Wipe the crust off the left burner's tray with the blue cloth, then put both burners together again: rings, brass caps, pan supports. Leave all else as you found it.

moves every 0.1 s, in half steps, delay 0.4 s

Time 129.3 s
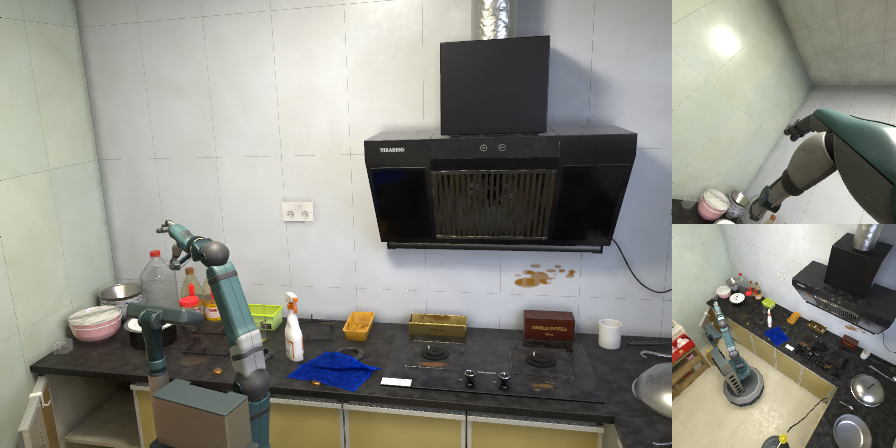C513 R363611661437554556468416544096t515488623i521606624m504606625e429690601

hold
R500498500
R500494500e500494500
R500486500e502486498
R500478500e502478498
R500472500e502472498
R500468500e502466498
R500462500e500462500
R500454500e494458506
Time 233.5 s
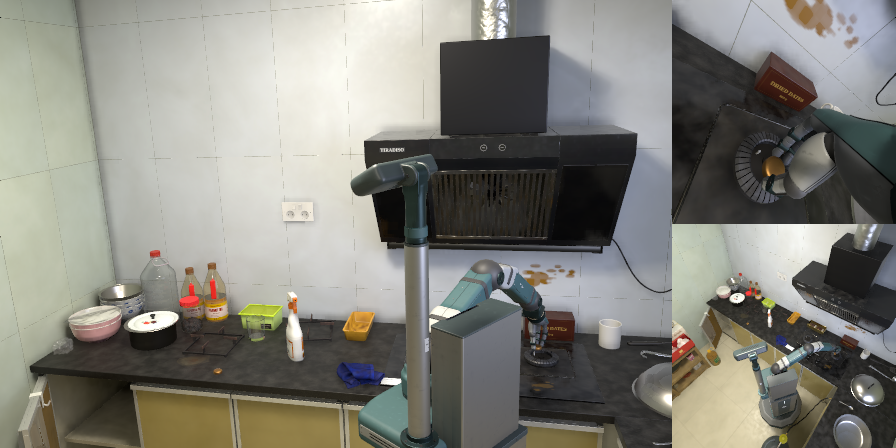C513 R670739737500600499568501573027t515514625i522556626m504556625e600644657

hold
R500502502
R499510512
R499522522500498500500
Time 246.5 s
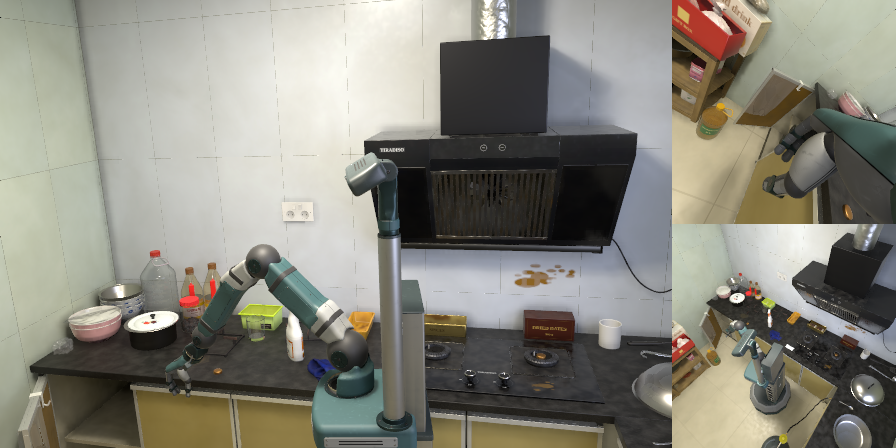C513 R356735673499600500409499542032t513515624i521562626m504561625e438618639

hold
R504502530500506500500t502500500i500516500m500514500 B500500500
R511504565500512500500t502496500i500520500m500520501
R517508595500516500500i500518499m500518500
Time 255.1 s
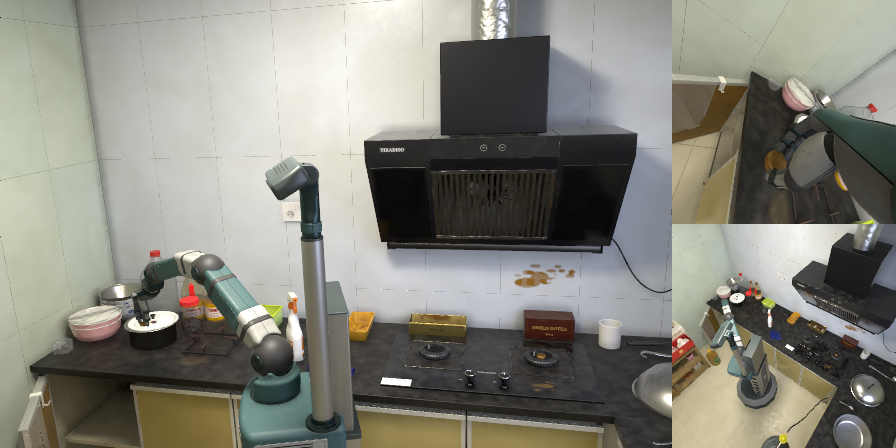C513 R305700739499600500430499571027t515524624i522566626m504566625e390629660

R502498500i498488497 B501500495
B502500488
B504500481
B505500475
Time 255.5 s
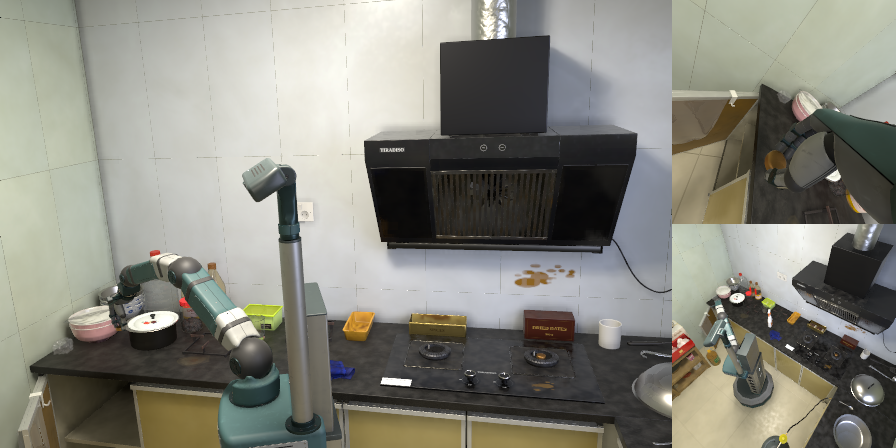C513 R290700733499600500428499569027t515524624i522566626m504566625e377629656

R502500500 B507500469
B508500463
R502500502 B509500458
B510500453
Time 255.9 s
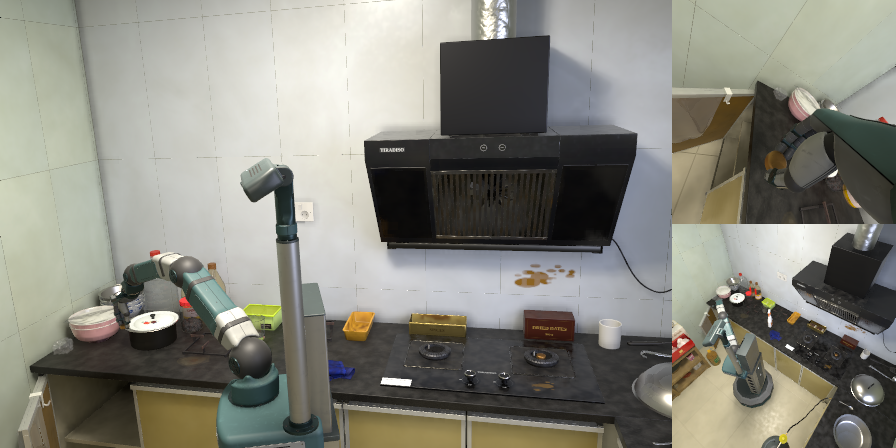C513 R293700738499600500430499571027t516524625i520567626m504565625e378629658

B511500448
B512499443
B514499438
B515499435
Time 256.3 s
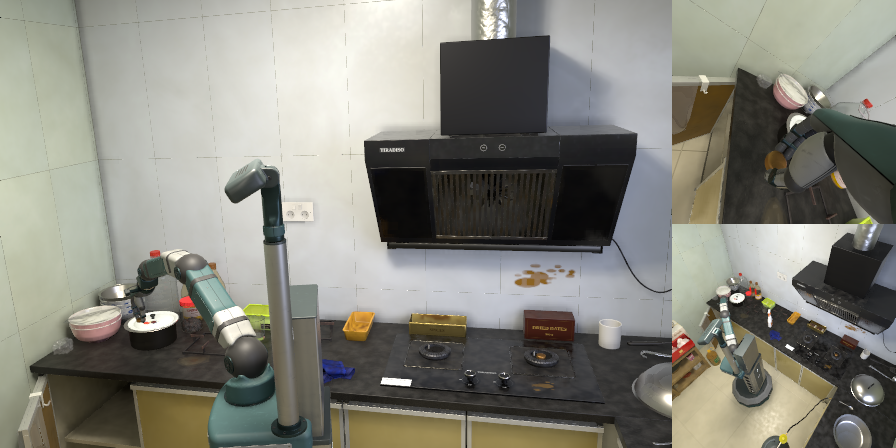C513 R305700752499600500438499578027t516524625i520567626m504565625e380629665

R500500502 B515499431
B515499427
B516499424
B517499421
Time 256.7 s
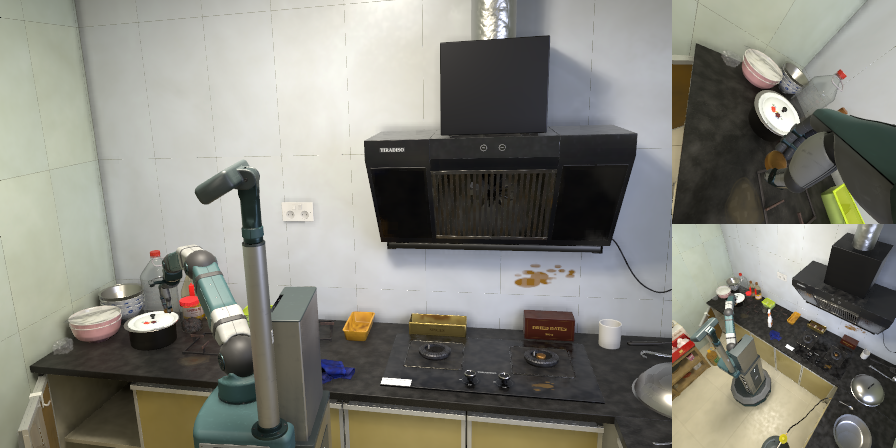C513 R326700773499600500452499588027t516524625i520567626m504565625e385629674

B518499418
R502498500 B518499416
B519498414
R502498498500500500500t500517496i500488496m501495499 B519498413
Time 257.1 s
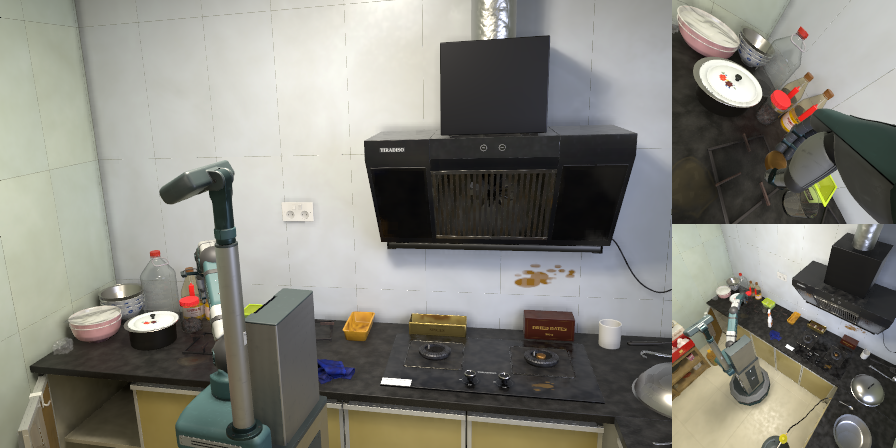C513 R356700795500600501471499596027t516524625i520567626m504565625e394629685

R500500500 B519498413
B519498413
B519498413
B519498414
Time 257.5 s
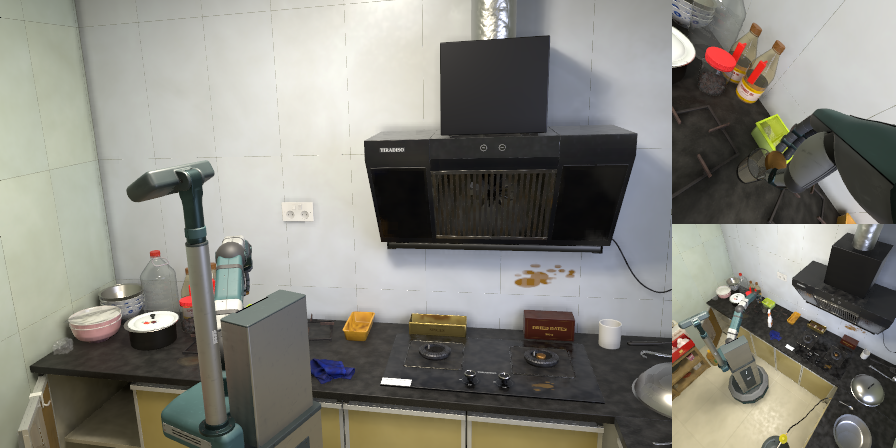C513 R397700810500600501496499600027t516524625i520567626m504565625e406629695

B519498414
B518498416
B517498419
B517498421
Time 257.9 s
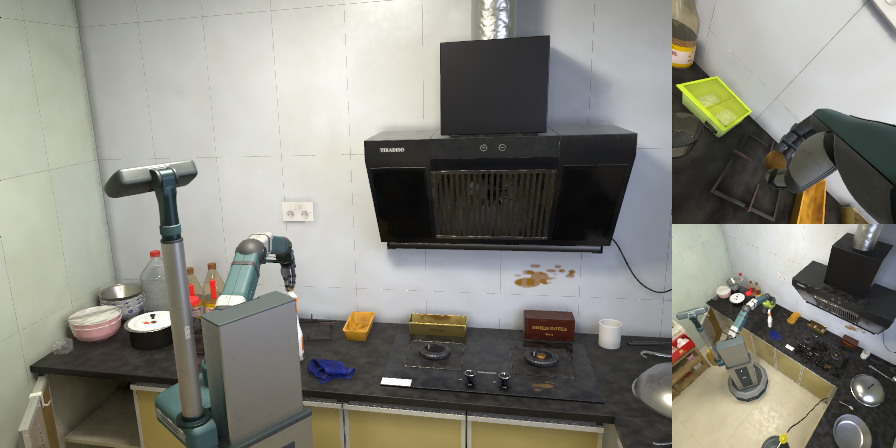C513 R442700816500600501522499598027t515524625i521566625m505566626e421629702

B517498423
B517498426
B516498429
B515499433
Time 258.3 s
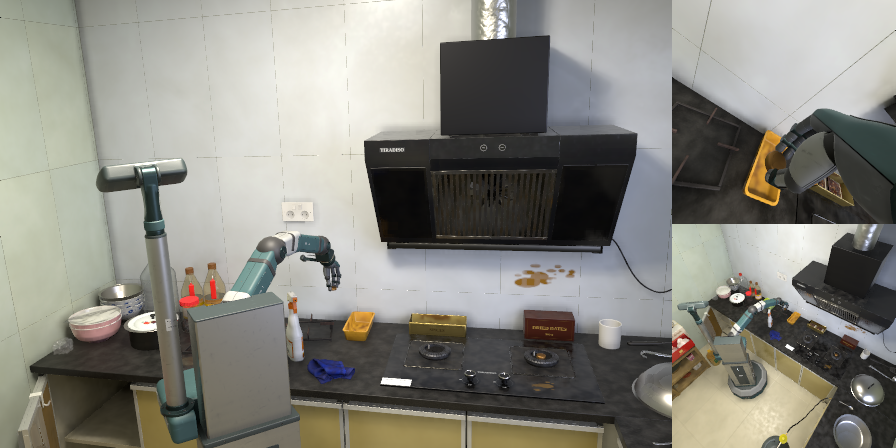C513 R486700809500600501546500589027t515524625i521566625m505566626e437629704

B513499437
B513499440
B512499443
R498500500 B511499449
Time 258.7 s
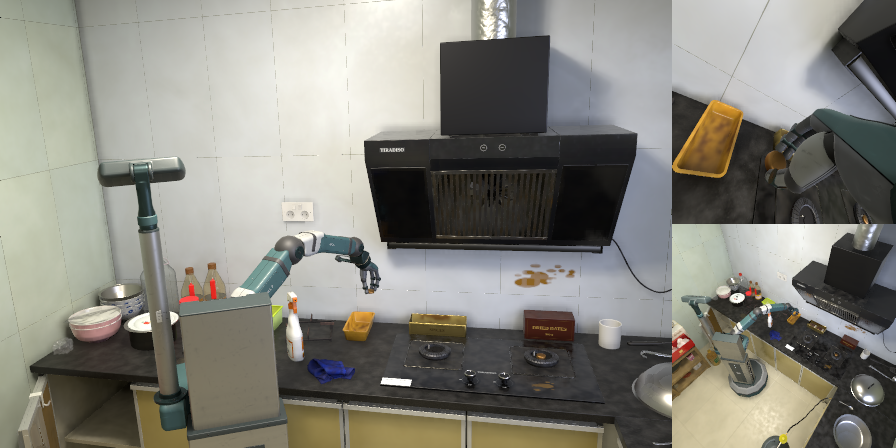C513 R523700794500600501565499576027t515524625i521566625m505566626e452629703

B509499454
R500498500 B509499458
B508499464
R500500502 B506499470
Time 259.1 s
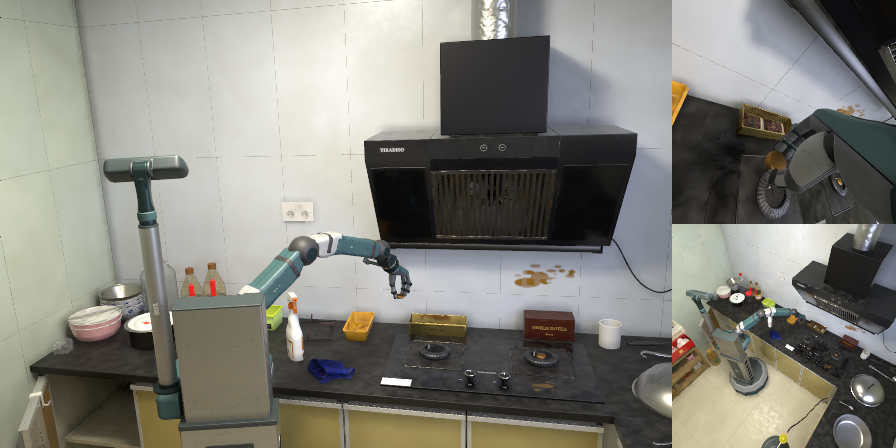C513 R550700777500600501577499563027t515524625i521566625m505566626e463629700

B505499476
Rt502517496 B504499481
B503499487
R498500502 B501499493
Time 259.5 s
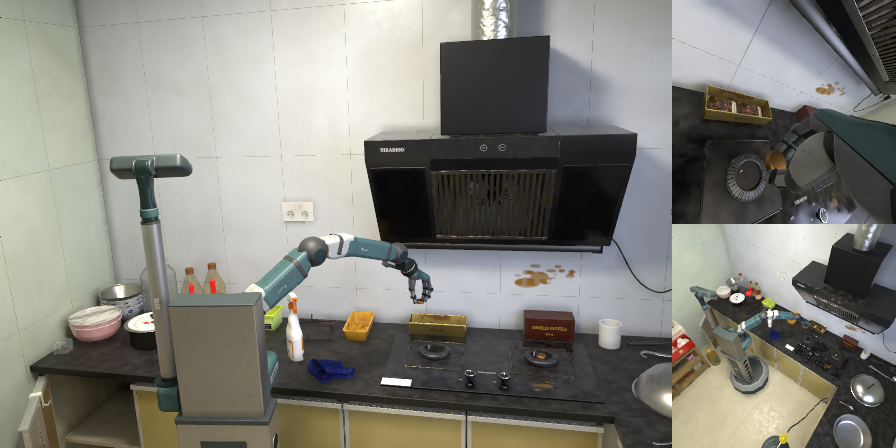C513 R566700762500600501585499553027t515524625i521566625m505566626e470629697

hold
hold
hold
hold
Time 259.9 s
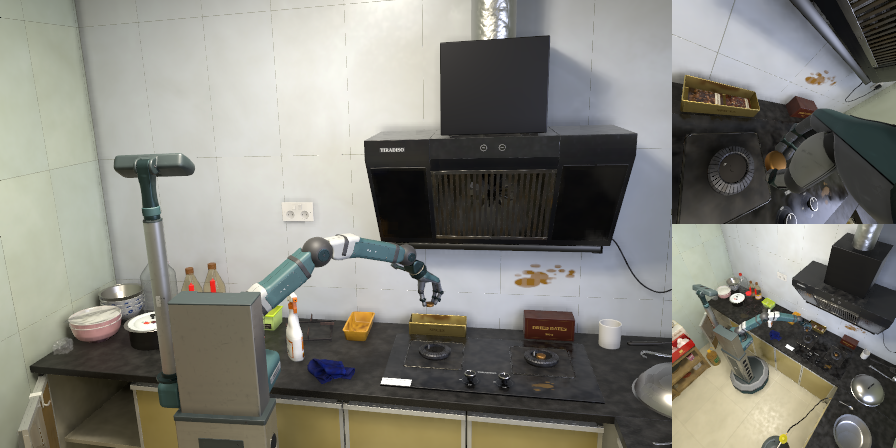C513 R573700755500600501588499548027t515524625i521566625m505566626e473629695

R504530504 B500500500
R511566511
R517598517500498500500
R519614519
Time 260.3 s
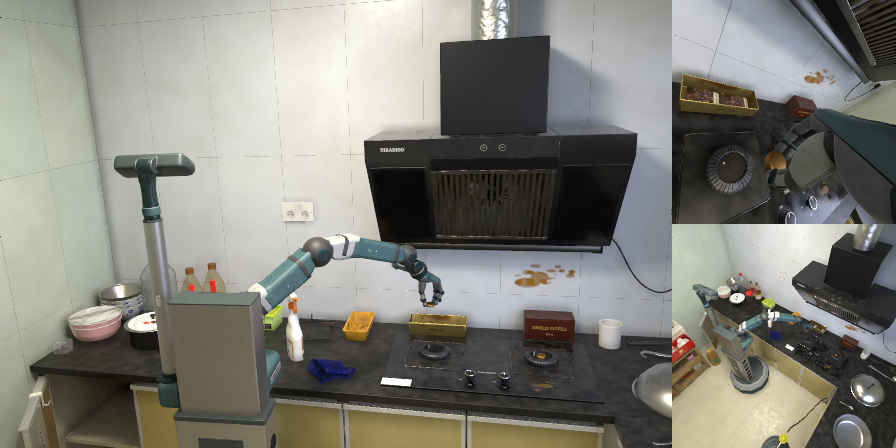C513 R573700754500600501588499548027t515524625i521566625m505566626e473629695

R519618519500498500500
R519612519
R515592517500498500500
R509568512
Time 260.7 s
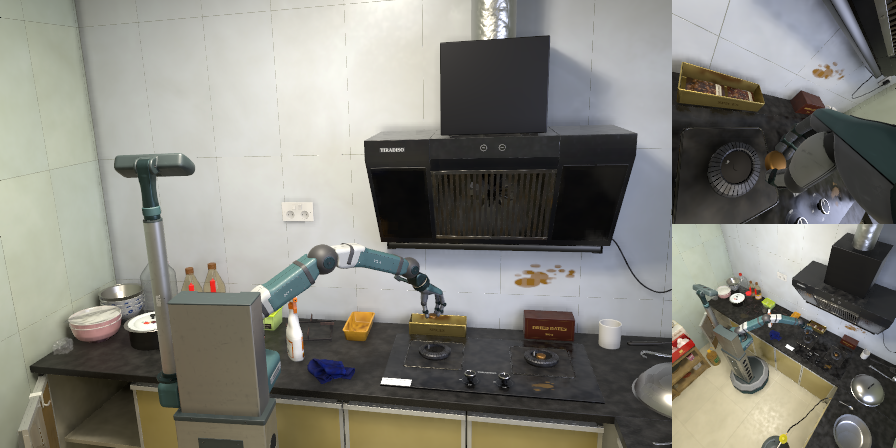C513 R576715756500600500588500548027t515524625i521566625m505566626e477636697

R504534506
R502510502
hold
hold
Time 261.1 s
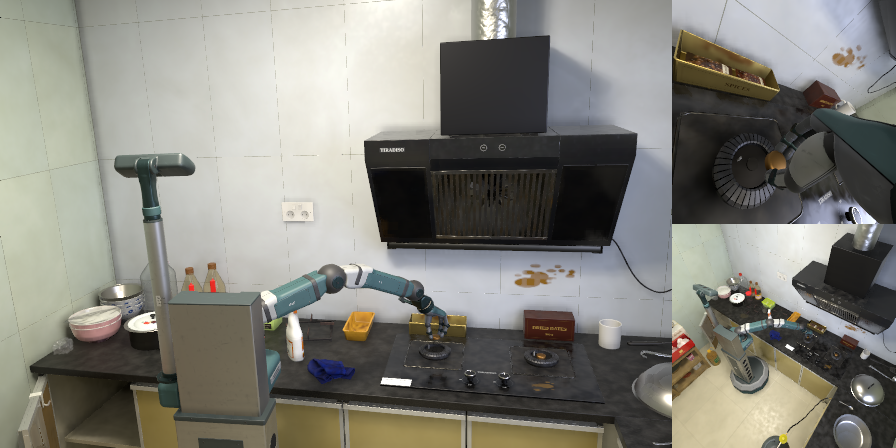C513 R579737760499600500587501549027t515524625i521566625m505566626e483654701

R497516512500498498500
R497532522500496498500
R497538518
R500534506
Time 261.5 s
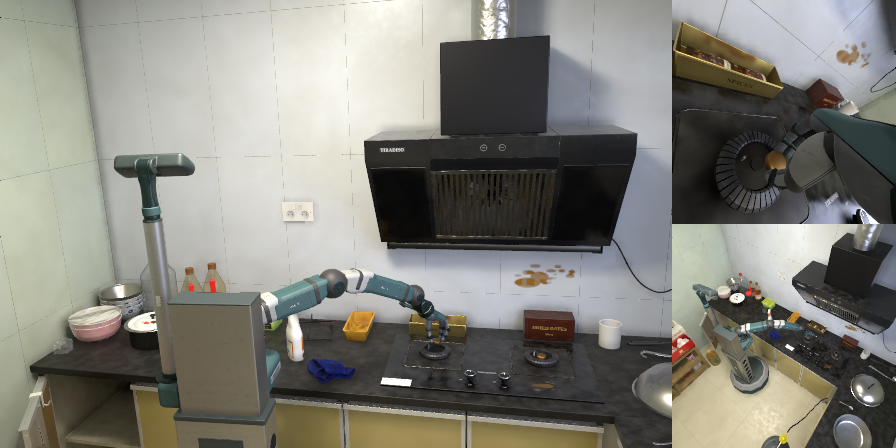C513 R580740761500600500587500549027t515524625i521566625m505566626e484659702

R500524500
R500516500
R500508500
R498506500
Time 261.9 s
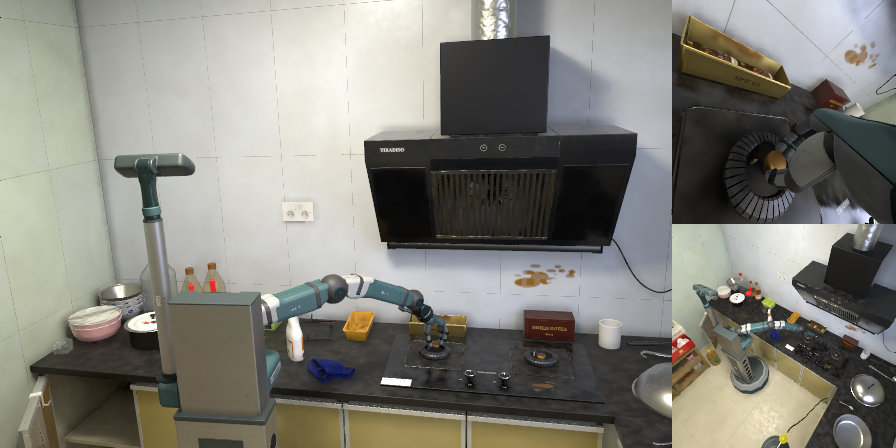C513 R579747764500600500586500551027t515524625i521566625m505566626e484664703

R496504498
R494504498
R492504496
hold
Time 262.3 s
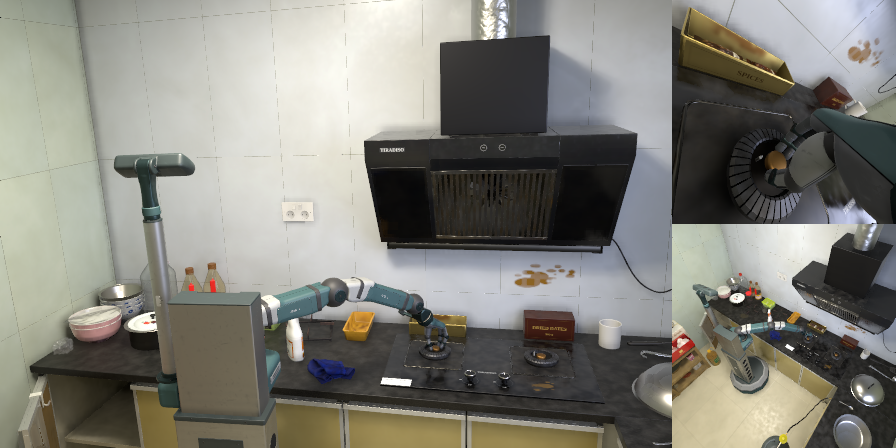C513 R579749764501600500586499551027t515524625i521566625m505566626e484667704

R496500502
R498500506
R502500502
R504500498
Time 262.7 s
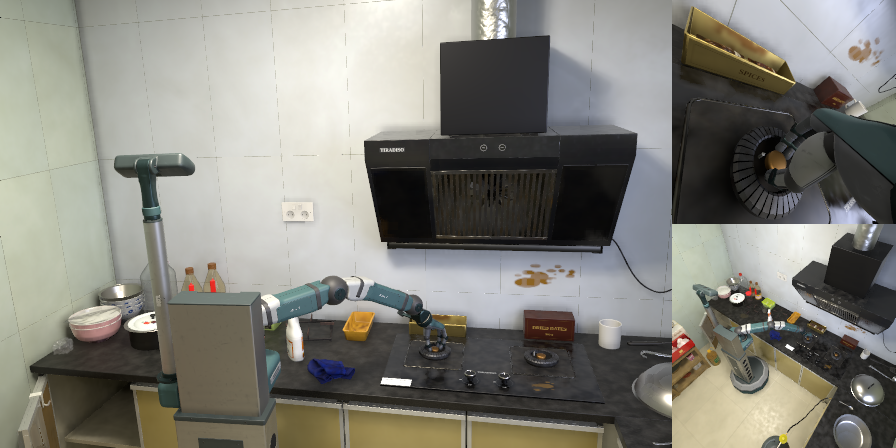C513 R578750763501600500586499551027t515524625i521566625m505566626e484665703

R504500496
R502500494
R498500498
R498500502
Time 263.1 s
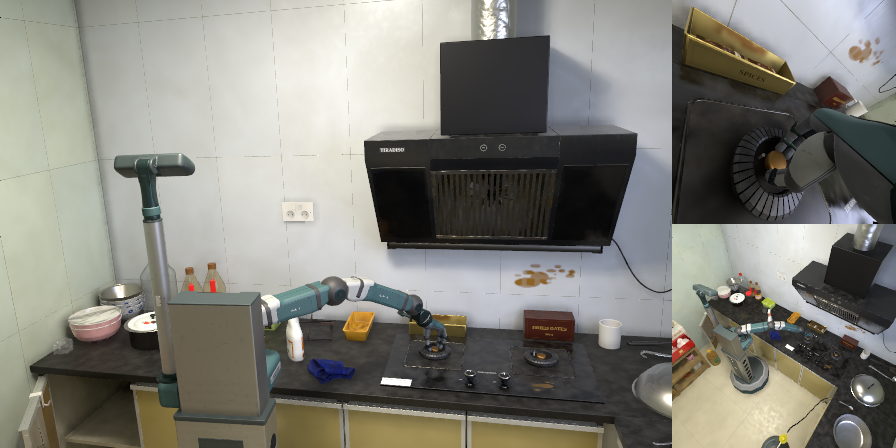C513 R579750764501600500586499551027t515524625i521566625m505566626e484666704

hold
R498500502
hold
hold
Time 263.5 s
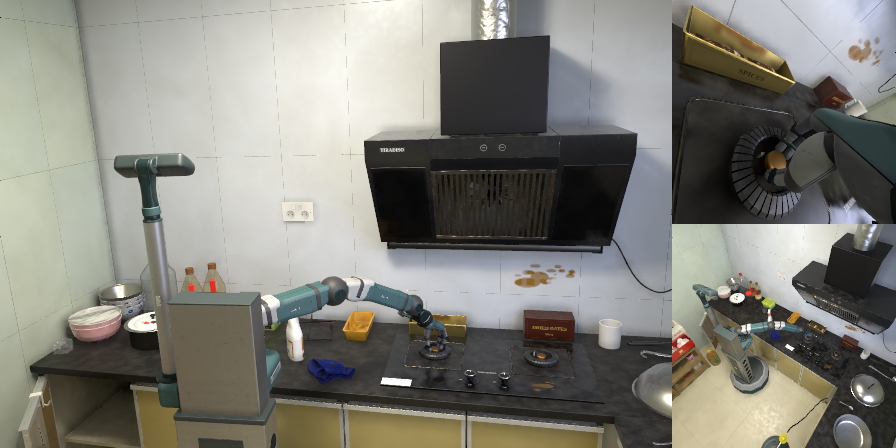C513 R579750763501600500586499551027t516524625i521566625m505566626e484666703

Rt501513497i500492498
Rt500504499i500497499m500498499
Rt500499500i500501500m500501500
Rt500497500i500503500m500503500
R500500500t500496500i500504500m500505500
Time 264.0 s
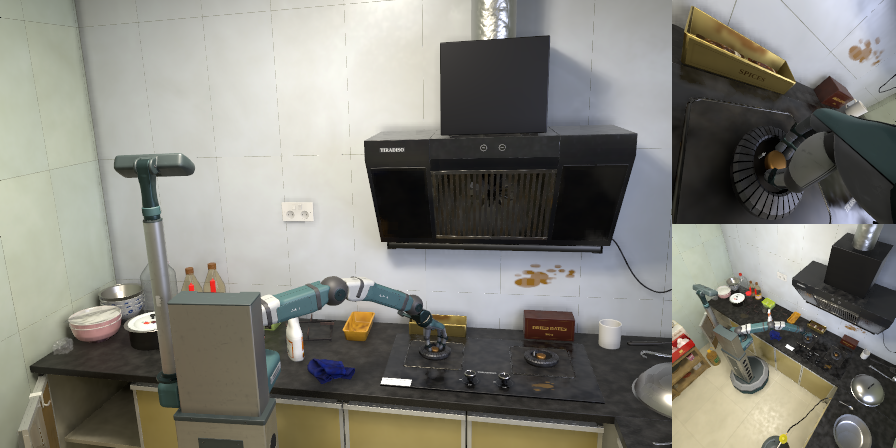C513 R578750763501600500586499551027t516524625i521566625m505566626e484666704

hold
Rt500498500m500503500
Rm500503500
R500496500
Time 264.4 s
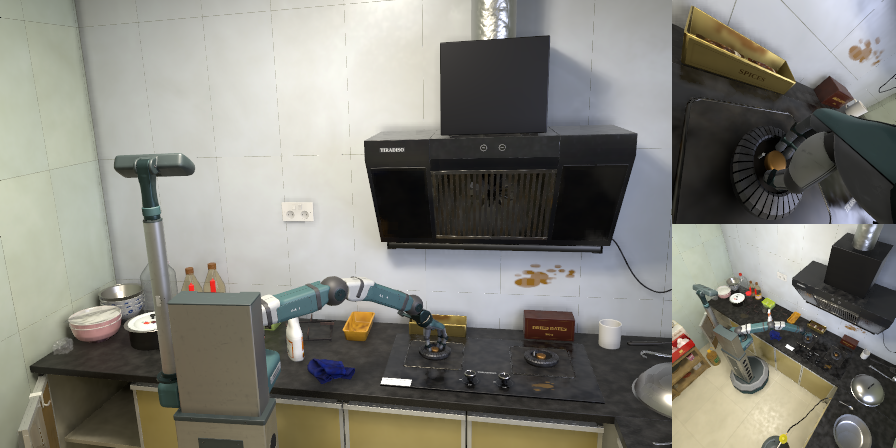C513 R578750763501600500586499551031t516522625i521568625m504567626e484666704

R500472500t500501500
R500446500500500502500
R500430500t500502500
R500434500
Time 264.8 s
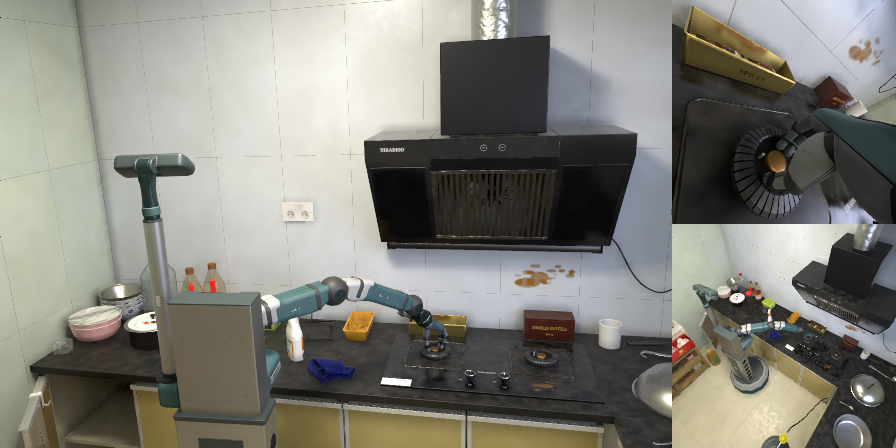C513 R578750763501600500586499551037t516519625i521571625m504571625e484666704

R500456500
Rt499501500
Rm500499500
hold
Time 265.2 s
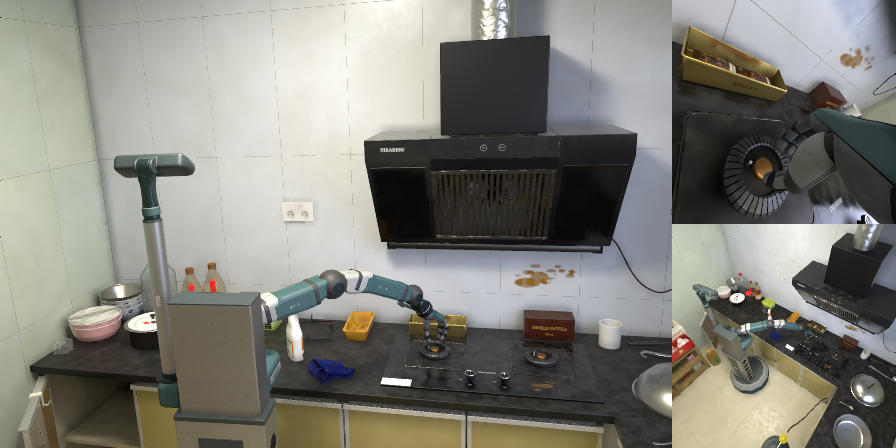C513 R579739763500600500586500551036t516520625i521571625m504572625e483660703

R496500502500502502500t500495500i500506500m500505500
R473496511505512512500t500486500i500515500m500514500
R445494523513526523500
R416490534518540531500
